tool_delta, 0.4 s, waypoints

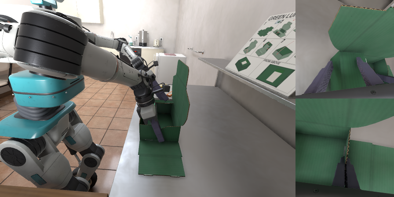R 71 379 487, 38 92 -1, -2 0 -100, 3. L 106 311 721, 61 64 -47, -1 -58 -81, 69. Camera 398, 2 39 92, 100 -5 0

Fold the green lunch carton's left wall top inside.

R496501510500499500498 L493500518522519519496
